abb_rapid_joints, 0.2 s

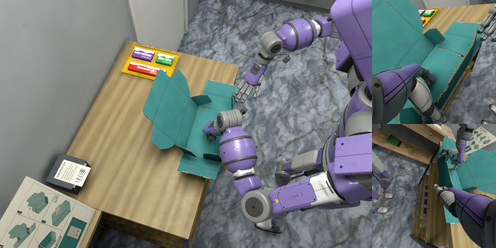R joints 21 65 -25 120 70 -68 -28, 329 -262 909, -10 -22 -97, 44 87 -24, 29, tips 55 104 75, 27 143 97, 4 153 102, -17 144 98. L joints 56 23 -61 100 37 -88 38, 417 24 891, -32 12 -94, -87 36 34, 79, tips 15 4 124, 23 -90 125, 6 -90 125, -10 -40 65. Torso joints 510. Base. Camera 379 555 1994, 15 -45 -88, -96 -29 -2
T_ROB_R: MoveAbsJ [21.2,64.9,-24.8,119.7,70.3,-67.8,-28.3], vmax, fine, tool0;
T_ROB_R: g_MoveTo 29.4;
T_ROB_R: Set_thumb [55.2,104.0,74.5];
T_ROB_R: Set_index [26.6,143.5,96.9];
T_ROB_R: Set_middle [4.1,153.3,102.3];
T_ROB_R: Set_ring [-17.0,144.4,97.9];
T_ROB_L: MoveAbsJ [56.2,23.1,-60.6,100.3,37.5,-87.7,38.2], vmax, fine, tool0;
T_ROB_L: g_MoveTo 79.3;
T_ROB_L: Set_thumb [15.1,4.1,123.8];
T_ROB_L: Set_index [23.1,-90.1,124.9];
T_ROB_L: Set_middle [5.9,-90.3,124.9];
T_ROB_L: Set_ring [-10.0,-40.0,64.7];
Set_torso [510.0];
Set_base [0.0,0.0,0.0];

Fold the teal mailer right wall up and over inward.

T_ROB_R: MoveAbsJ [30.5,58.3,-28.6,112.5,70.4,-74.1,-33.6], vmax, fine, tool0;
T_ROB_R: g_MoveTo 29.0;
T_ROB_R: Set_thumb [55.3,104.3,74.7];
T_ROB_R: Set_index [26.6,143.4,97.0];
T_ROB_R: Set_middle [4.2,153.8,101.9];
T_ROB_R: Set_ring [-18.0,144.9,97.5];
T_ROB_L: MoveAbsJ [56.0,22.7,-61.2,98.4,38.0,-87.9,37.4], vmax, fine, tool0;
T_ROB_L: g_MoveTo 75.7;
T_ROB_L: Set_thumb [15.0,-1.3,124.8];
T_ROB_L: Set_index [23.6,-90.7,125.6];
T_ROB_L: Set_middle [6.0,-91.8,125.2];
